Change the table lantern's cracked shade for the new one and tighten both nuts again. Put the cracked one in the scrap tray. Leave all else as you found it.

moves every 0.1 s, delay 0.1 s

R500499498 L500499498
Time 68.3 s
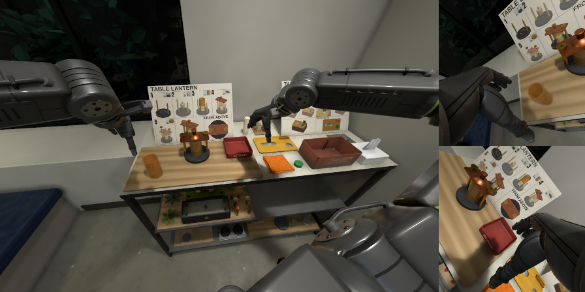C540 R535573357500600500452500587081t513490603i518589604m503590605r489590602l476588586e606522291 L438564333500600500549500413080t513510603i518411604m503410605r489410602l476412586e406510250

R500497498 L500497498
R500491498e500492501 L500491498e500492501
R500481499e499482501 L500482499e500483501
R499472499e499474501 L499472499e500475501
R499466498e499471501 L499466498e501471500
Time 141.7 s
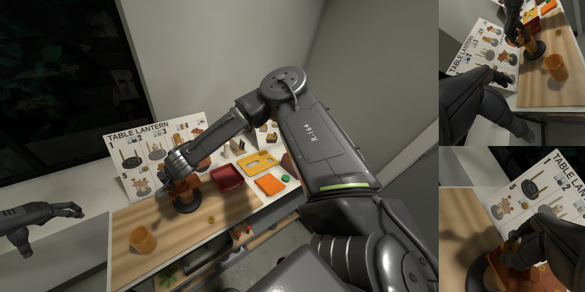C540 R456613328502600499415502553010t513523604i513556605m506537555r492534550l482533544e537531332 L402596285500600500451500413080t513511603i520411604m505410605r491466555l482467550e377546193

R502499500500451502500e508493498
R501499501500456502500t500510497m500501499r500501498l500501499e507507502
R500499501500459502500e514534509
R500499501499460502500
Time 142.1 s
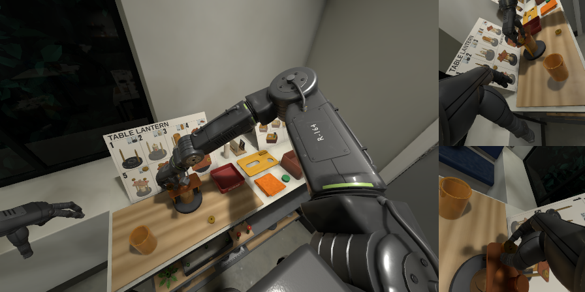C540 R456613329501600501400501500011t513523604i513556605m506537553r492535548l482534543e543531332 L402596286500600500451500413080t513511603i520411604m505410605r491466555l482467550e378546193

R502499501499454501500
R502499501499446501500
R502499500499438501500
R501500500498434501500e462532500
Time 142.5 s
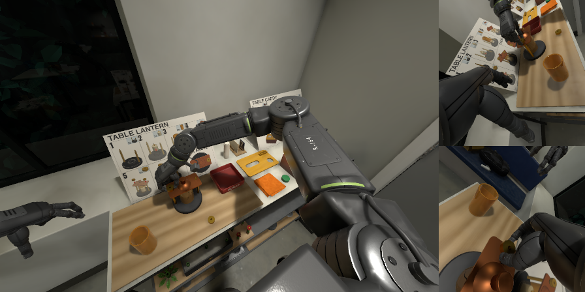C540 R456614329501600501413502450011t514523604i513556605m506538553r492536547l482535543e546547336 L402596286500600500451500413080t513511603i520411604m505410605r491466555l482467550e377546193

R501499500498439501500
R501499500499448501500e455505496
R501499499499465501500
R501499499500480500500t497510497i502487496
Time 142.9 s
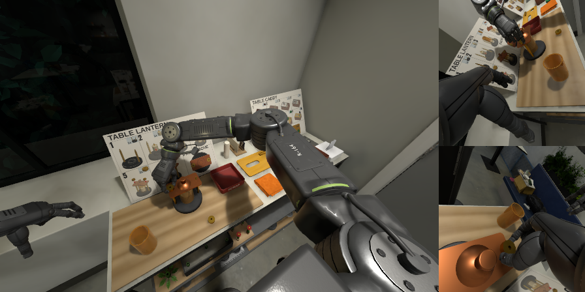C540 R456613329499600500462499408011t514523604i513556605m506538553r492536547l482535543e535556335 L402596286500600500451500413080t513511603i520411604m505410605r491466555l482467550e377546193

hold
Rt497509498i502489497
Rt498507498i501492498
Rt498503499i501495499m500500501
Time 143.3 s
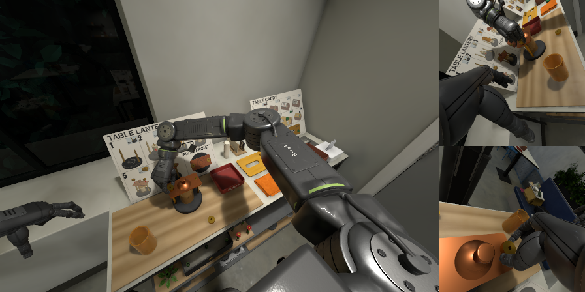C540 R456613329499600499473499404011t513523604i513556605m506538553r492536547l482535543e530555335 L402596285500600500451500413080t513511603i520411604m505410605r491466555l482467550e377546193

R501499500500502500500t499502499i500497499
R501499500500509500500t500501500i500499500m499500500
R501500500500520500500t501500500i500501500m500500499e515495502 Le500498502
R501500500500538500500t500499500i500501500
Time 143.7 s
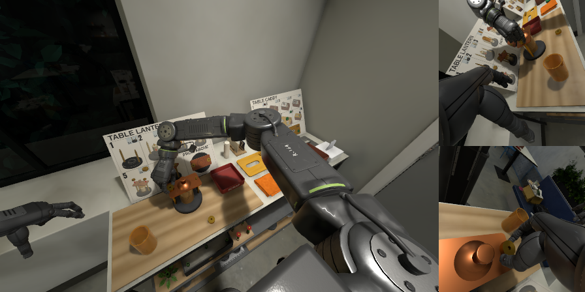C540 R456613329500600500468499405013t513521604i513557605m505538553r492536547l482535543e530555335 L402596285500600500451500413080t513511603i520411604m505410605r491466555l482467550e377546193

R502500500500555500500t500498500i500502500e541481503
R502499500500566500500t500498500i500502500
R502498499500567501500t500498500
R502497498499555502500
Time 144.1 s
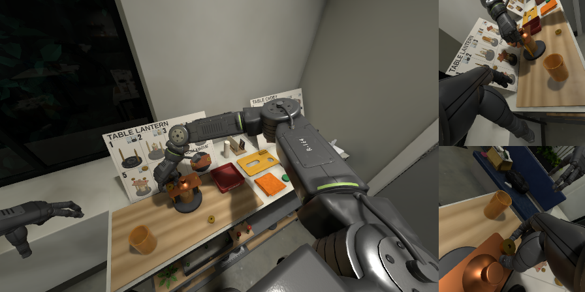C540 R456613329501600501420502439016t513519604i513559605m506538552r492536547l482535543e541549335 L402595285500600500451500413080t513511603i520411604m505410605r491466555l482467550e377545193

R501498497499542502500i500501500m500499503r500499502l500499502e501455492
R501499498499532502500m500499505r500498505l500499504
R500499498500529501500m500500505r500500504
R501499499500528501500m499500505r500500502e462440475
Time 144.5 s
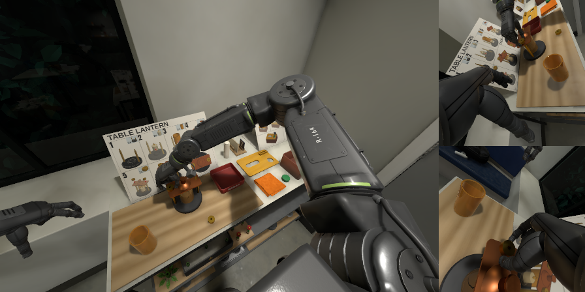C540 R455613329500600500401500484017t513518604i513560605m506537556r492534550l482534546e544535333 L402595286500600500451500413080t513511603i520411604m505410605r491466555l482467550e377545193

R503498499499526500500m499500505r500500502l500500501e468453478
R503498497499523500500l500500501e490486493
R502499497499522500500l500500501
R501500499500522501500r500500503l501499503
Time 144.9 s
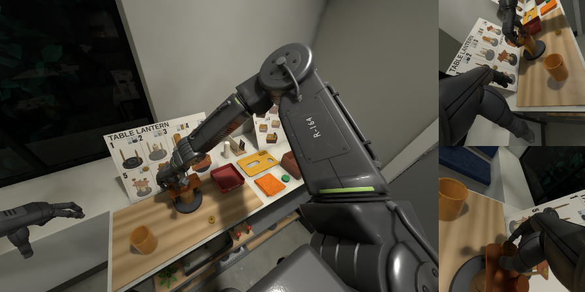C540 R456614329500600500401500512018t513518604i513561606m505537561r492534553l482534547e536521328 L402596286500600500451500413080t513511603i520411604m505410605r491466555l482467550e378545194

R501499502500522501500e516529513
R501499501500522501500l500500501
R501499500500529500500
R501499499500544500500m500500501
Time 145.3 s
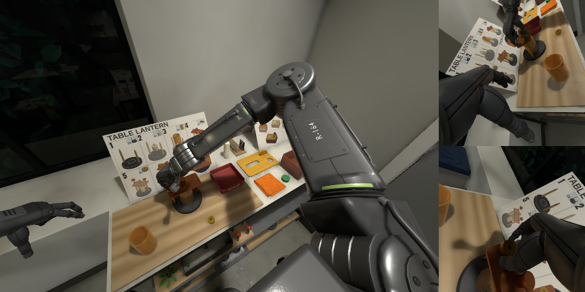C540 R456613329500600499407500537018t513518604i513561606m505537562r492534555l482533550e540529331 L402596285500600500451500413080t513511603i520411604m505410605r491466555l482467550e377545193

R501499500500558500500l500500501e471513501
R501499499501567500500e454505495
R500499499501571500500e440492486
R500499499501572499500e432482476
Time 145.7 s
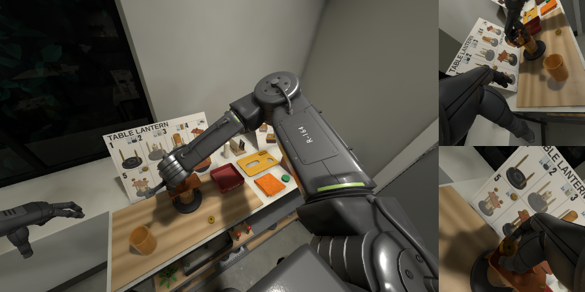C540 R456613329500600498447501585018t513518604i513561606m505537562r492534555l482533550e534533332 L402596286500600500451500413080t513511603i520411604m505410605r491466555l482467550e377545193

R501499498501572499500e428473465
R502499498501572499500e429471456
R501498499501568499500e442483462
R501497499501557499500e456494470
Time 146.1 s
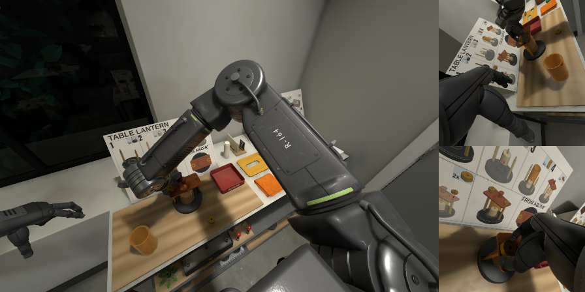C540 R456614329499600499524501597018t513518604i513561606m505537562r492534555l482533550e513527323 L402596286500600500451500413080t513511603i520411604m505410605r491466555l482467550e378545193

R500497499501542499500e471500480
R501499500500524500500
R501499500500511500500
hold
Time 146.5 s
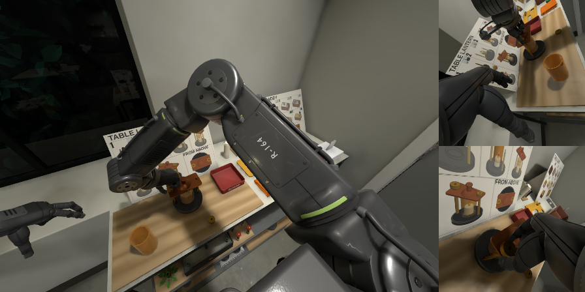C540 R456613329499600500564501577018t513518604i513561606m505537562r492534555l482533550e502525315 L402596286500600500451500413080t513511603i520411604m505410605r491466555l482467550e378545194

hold
hold
R502500499500498500500t500504501i499495500
R502500499500496500500
R502500499500493500500t500505500i500494500
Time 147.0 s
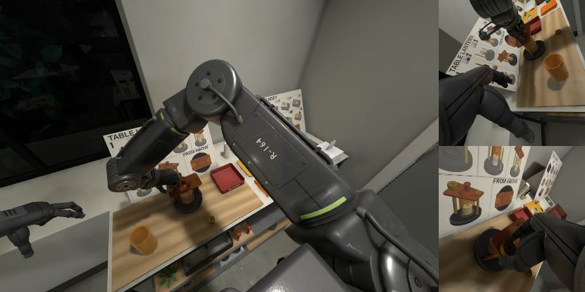C540 R456614329500600500565500576015t513520605i513559606m505537562r492534555l482533550e501525315 L402596286500600500451500413080t513511603i520411604m505410605r491466555l482467550e378545194

R502499499500489500500i500499500e506502505
R502499499500480500500t500506498i501493498m500500499l501500499
R502499500500468500500t500511497i502488496m500500497r500500498l501500498
R502499500500454500500t500514496i502484495e525493513
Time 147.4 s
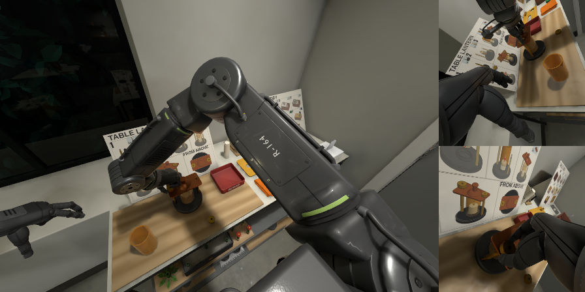C540 R456613329500600500553500585013t513522605i513557606m505537562r492534555l482533550e503524316 L402596286500600500451500413080t513511603i520411604m505410605r491466555l482467550e378545193

R502499500500443501500i502486496m500500497r500500497l500500498e535494518
R502499499500436501500m500500497l500500498e551507530
R502499499500434501500r500500498e558514532
R502499499500433501500m500500497r500500498l501500498e564522532
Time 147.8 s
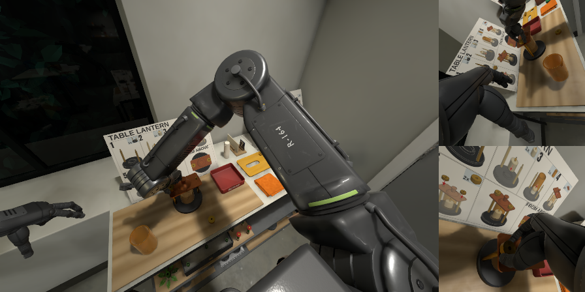C540 R456614329500600499493501600011t514522604i513556605m505537558r492534552l482533547e513523322 L402596286500600500451500413080t513511603i520411604m505410605r491466555l482467550e378545194

R502499499500433501500e565524527
R502499499501432501500m500500498r500500498l500500498e562524521
R502499499501433501500m500500498r499500498l500500498e555522515
R502499500500439502500e542517509
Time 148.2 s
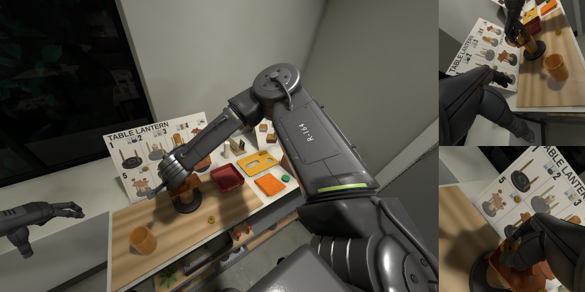C540 R456613328501600499427501568011t514523604i513556605m505537555r492534550l482533545e533529331 L402596285500600500451500413080t513511603i520411604m505410605r491466555l482467550e377545193

R502500500499445502500m500501498r500501498l500501499
R502499500499451502500e508493498
R501499501500456502500e509509503
R500499501501459502500e514534509
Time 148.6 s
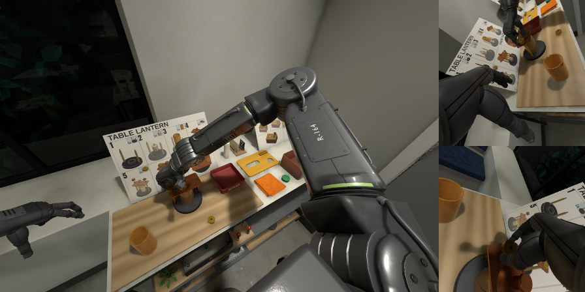C540 R456613328502600499401502512011t513524604i512557605m505538553r492535548l482534544e543531332 L402596285500600500451500413080t513511603i520411604m505410605r491466555l482467550e377545193

R500499501500460502500t499511497i502485496r499501499l500501499
R501499501499454501500
R501499501499445501500
R501499500499438501500
